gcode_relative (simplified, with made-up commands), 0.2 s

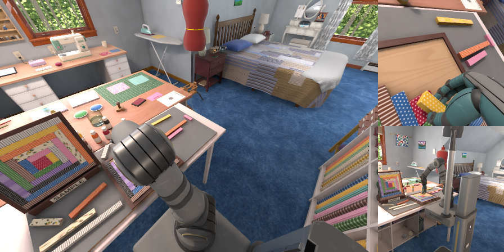R 434 -26 69, -11 34 -93, 30 -88 -36, 18, tips 12 24 104, 19 54 105, 6 56 105. Base. Camera -4 99 670, 49 -52 -70, -73 -69 0

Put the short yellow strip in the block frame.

G91 G1 X3.2 Y-20.0 Z-1.5 A1.3 B0.3 C-8.1 S3.4
M100 (thumb) 1.4 -0.4 0.4
